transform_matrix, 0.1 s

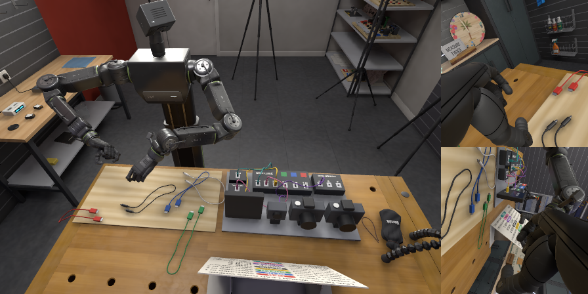R 511 -159 212, 79 22 -56, -21 97 9, 24, tips 14 14 90, 13 65 92, 6 36 62, -9 34 55, -18 33 50. L 569 -19 204, 0 -42 -91, -85 48 -23, 24, tips 13 -14 91, 13 -65 92, 5 -37 62, -8 -34 55, -18 -33 50. Base. Camera 1162 378 925, -73 -7 -68, -7 100 -4
right matrix: -0.569 -0.212 0.795 0.511 -0.050 0.973 0.223 -0.159 -0.821 0.087 -0.565 0.212; gripper: 0.024; thumb: 0.014 0.014 0.090; index: 0.013 0.065 0.092; middle: 0.006 0.036 0.062; ring: -0.009 0.034 0.055; little: -0.018 0.033 0.050
left matrix: -0.529 -0.848 0.003 0.569 -0.770 0.479 -0.422 -0.019 0.357 -0.225 -0.907 0.204; gripper: 0.024; thumb: 0.013 -0.014 0.091; index: 0.013 -0.065 0.092; middle: 0.005 -0.037 0.062; ring: -0.008 -0.034 0.055; little: -0.018 -0.033 0.050
base: 0.000 0.000 0.000

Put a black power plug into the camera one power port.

right matrix: -0.568 -0.212 0.795 0.511 -0.052 0.974 0.222 -0.158 -0.821 0.085 -0.564 0.213; thumb: 0.014 0.014 0.091; little: -0.017 0.032 0.049
left matrix: -0.530 -0.848 0.003 0.568 -0.769 0.478 -0.425 -0.018 0.359 -0.227 -0.905 0.205; thumb: 0.014 -0.014 0.092; little: -0.017 -0.033 0.050
base: -0.001 -0.022 -0.012
